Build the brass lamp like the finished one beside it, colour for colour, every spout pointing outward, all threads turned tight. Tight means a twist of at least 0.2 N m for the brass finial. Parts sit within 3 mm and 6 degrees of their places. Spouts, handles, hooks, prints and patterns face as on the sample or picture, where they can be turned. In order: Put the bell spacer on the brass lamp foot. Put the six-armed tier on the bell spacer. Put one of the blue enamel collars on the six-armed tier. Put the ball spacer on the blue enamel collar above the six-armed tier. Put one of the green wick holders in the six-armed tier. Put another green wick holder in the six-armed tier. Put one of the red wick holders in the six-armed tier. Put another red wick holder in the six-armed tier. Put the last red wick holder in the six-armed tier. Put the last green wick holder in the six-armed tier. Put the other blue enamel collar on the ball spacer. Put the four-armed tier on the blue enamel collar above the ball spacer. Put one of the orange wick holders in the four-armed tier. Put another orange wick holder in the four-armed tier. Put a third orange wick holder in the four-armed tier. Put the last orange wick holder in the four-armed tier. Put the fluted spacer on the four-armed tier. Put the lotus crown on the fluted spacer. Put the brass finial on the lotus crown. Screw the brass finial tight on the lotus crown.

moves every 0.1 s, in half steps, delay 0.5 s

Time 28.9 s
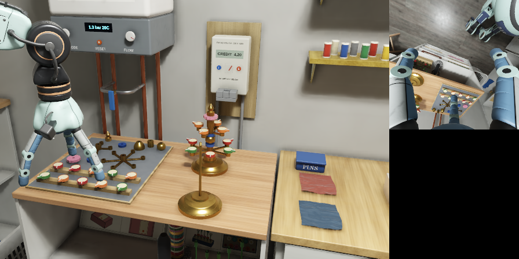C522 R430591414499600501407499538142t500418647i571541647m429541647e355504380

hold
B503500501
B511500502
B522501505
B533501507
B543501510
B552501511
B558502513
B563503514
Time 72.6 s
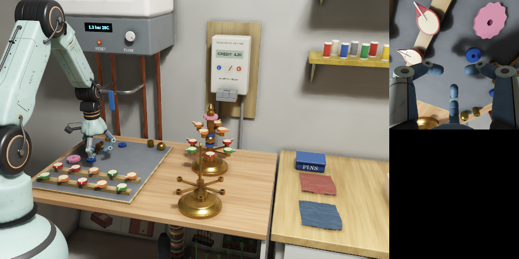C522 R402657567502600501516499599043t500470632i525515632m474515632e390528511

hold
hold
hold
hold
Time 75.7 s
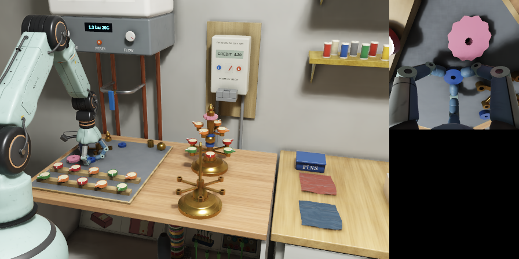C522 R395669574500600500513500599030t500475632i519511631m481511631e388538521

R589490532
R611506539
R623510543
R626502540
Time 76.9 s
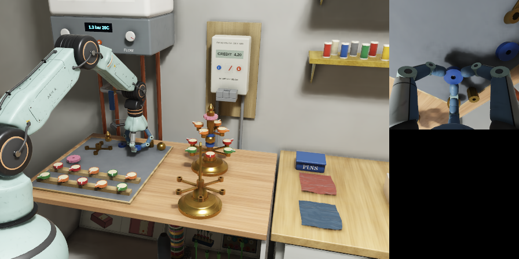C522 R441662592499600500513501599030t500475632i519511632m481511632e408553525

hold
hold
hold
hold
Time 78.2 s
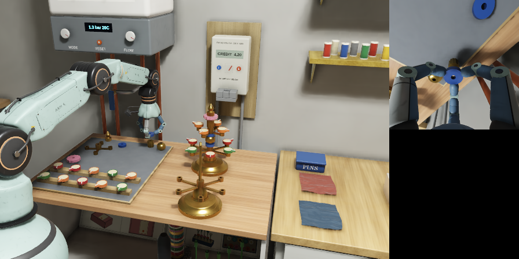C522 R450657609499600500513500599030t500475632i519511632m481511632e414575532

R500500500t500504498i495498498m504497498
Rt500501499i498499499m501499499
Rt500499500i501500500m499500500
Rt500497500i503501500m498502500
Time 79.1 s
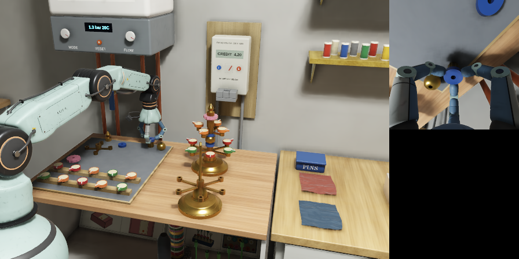C522 R450662609499600499513501599032t500474632i520512632m480511632e415580533

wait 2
R500494500t500500501
R500490500
R500492500
hold
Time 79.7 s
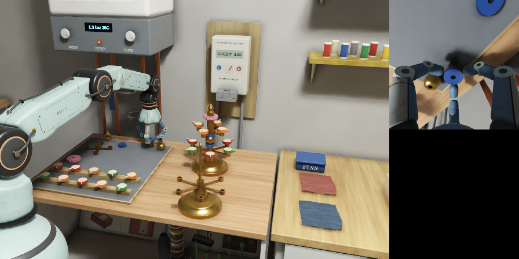C522 R450662609499600499513501599040t500471632i524514632m476514632e415580533

hold
R501492498511500497500t500506500i496497500m505498500
R500484494524500497500
R497476489528500497500i495497500m505497500
R497480491528500497500t500503500i495498500m504497500
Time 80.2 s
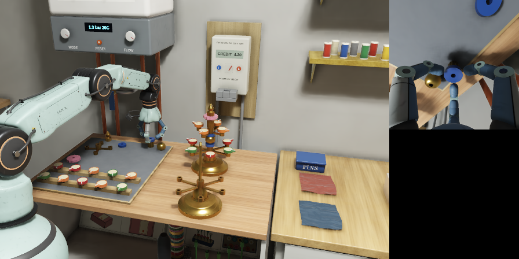C522 R450660609499600499513501599041t500471633i524514633m476514633e414580533

R496482492531500496500t500503500i495498500m504497500
R499484491533500496500
R499484491531500496500t500499499i499499499m501500499
R499484491528500497500t500502498i496497497m505497497
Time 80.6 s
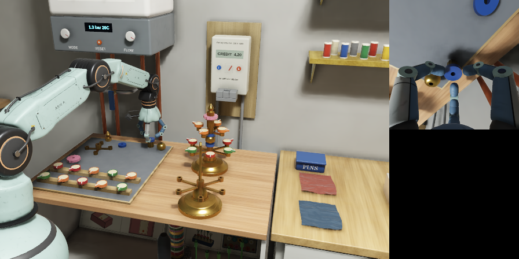C522 R450659609500600508513493599034t500476633i522512633m479513633e414569530

R498482493526500498500t500502500i500499500m501500500
R500484494522500497500t500503499i496498498m504498498
R501490496513500498500t500505497i493496496m507496496
R501498498t500501501i501501501m498501501
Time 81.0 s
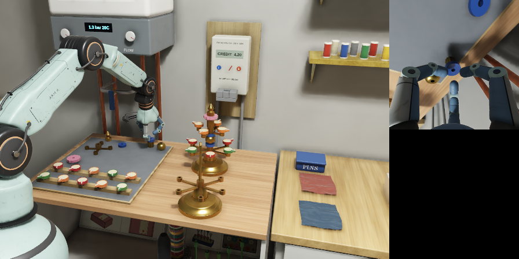C522 R450655608503595530512470595024t500479633i517510633m483510633e412552523

hold
Rt500498502
Ri494496501m506496501
Ri505503505m495503505
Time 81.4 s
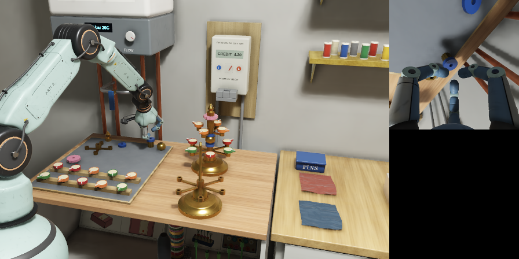C522 R449651607505588548511452587019t500481632i515508632m486509632e411543517

Ri506504505m494503505
Ri510506506m491505506
Ri507504505m493504505
Ri505503504m495503504
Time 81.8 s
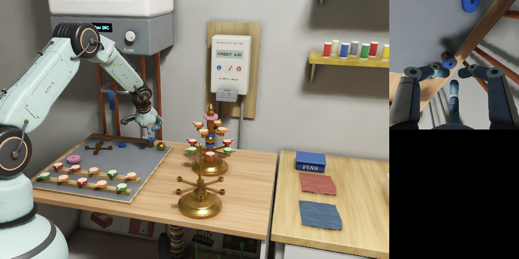C522 R450651606505587550511450586020t500482633i515509632m485509632e411543517

Ri504502504m495503504
Ri504502503m496503503
Ri504502503m496502503
Ri504503503m496502503
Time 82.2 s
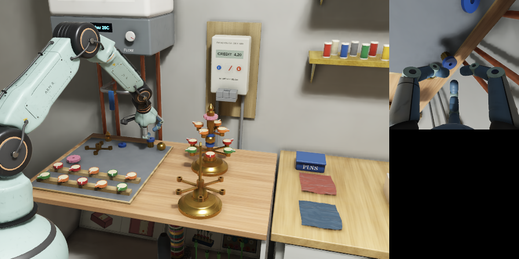C522 R450651606505587550511450586026t500482632i519511637m481511637e411543517

Ri504503503m496502503
Ri503502502
hold
R500504500i501500501
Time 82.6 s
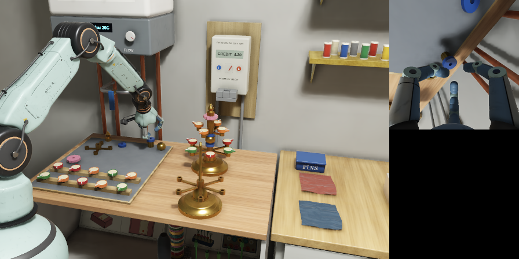C522 R450651606505587550511450586036t500481632i526515643m474515643e411543517

R500524500
R500546500
R501548504
R501534511
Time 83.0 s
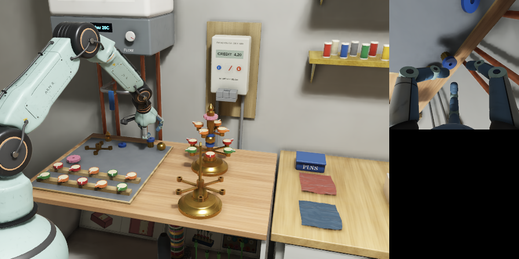C522 R450651606505587550511450586043t500482632i530518646m470517646e411543517

R501518509
R501506503
hold
hold
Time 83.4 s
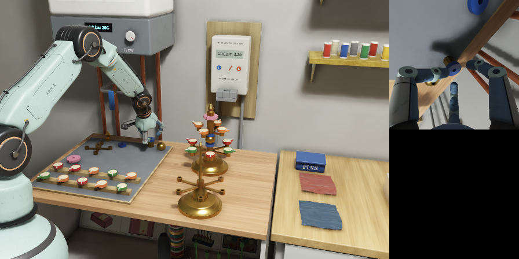C522 R450657607505587550511450586044t500482632i531518647m469518646e412545519

Ri491495500m508495501
Ri493496501m506496502
Ri493496501m507496502
Ri492495500m509495500
Ri491495499m510495499
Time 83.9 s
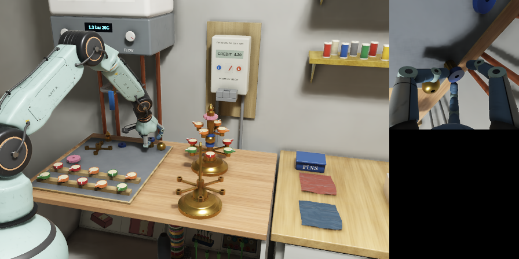C522 R450660608505587550511450586044t500482632i531518647m469518646e413549521

Rm509495498
Ri489494497m512494496
Ri488495497
hold
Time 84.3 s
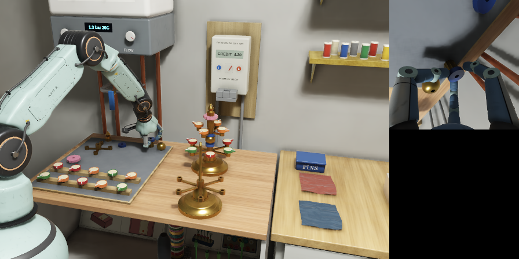C522 R450660608505587550511450586033t500482632i524514648m476514648e413549521

hold
R501482496498504499500
R503458491497508501500i490496496
R515440469494514504500
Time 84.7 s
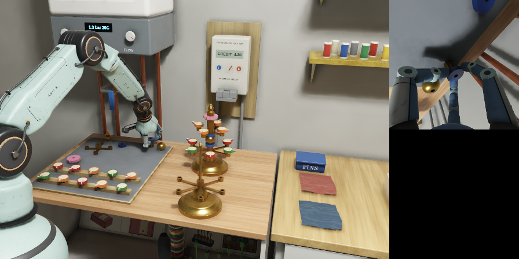C522 R450660608505587550511450586028t500481633i521510648m480511648e413549521

R525432445492522506500
R535434427492528506500
R538442418491530508500
R541446410489534507500
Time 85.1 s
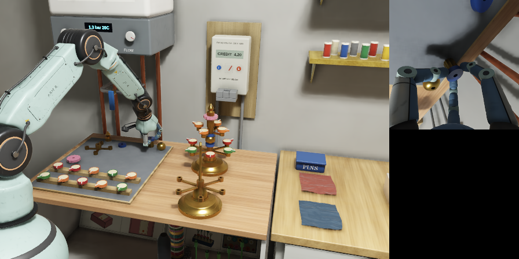C522 R450658607506587549513451586028t500480633i520510649m479510648e413548520

R541452410489540507500
R541454410490544505500
R540454412488546504500
R538456418489546503500
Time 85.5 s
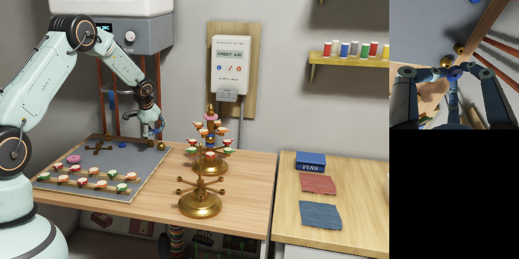C522 R456644595510590543530456585028t500480633i520510649m479510648e411537512

R536458424491548503500
R536460425491548501500
R533462427492548499500
R533462427493548496500
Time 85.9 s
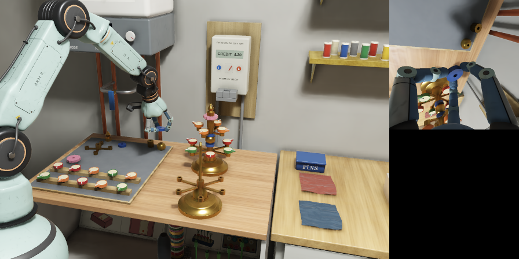C522 R465634575517593533555463575028t500480633i520510649m479510648e410526501

R533462427494548494500
R535462427496548494500
R536460425496548492500
R537458420497548491500
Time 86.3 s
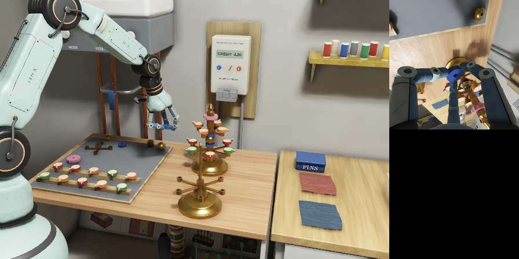C522 R472625558525595519578469554028t500480633i520510649m480510648e407520493

R538456418499546489500
R540454412499544489500
R541454410499540489500
R541456408500538487500
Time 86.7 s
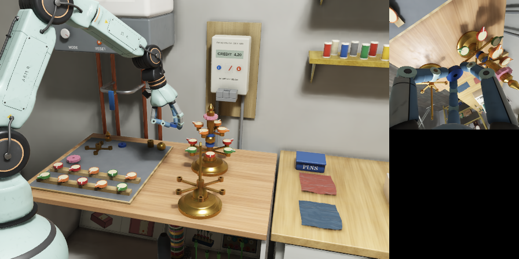C522 R480617542533594506591467524028t500480633i520510649m480510648e405516487

R541460410500534487500
R539474416499526489500
R534494425499522491500
R523516449501516492500
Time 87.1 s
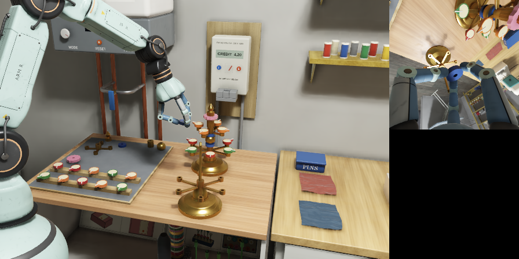C522 R488607523539592493591460493028t500480633i520510649m480510648e402513481

R513530473500512494500
R505522491
R501508498
hold
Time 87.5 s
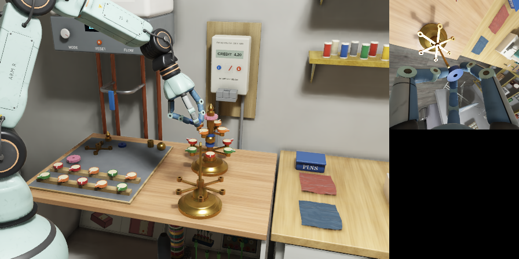C522 R497600504544588484584453473028t500480633i520510649m480510648e401510475

hold
hold
hold
hold
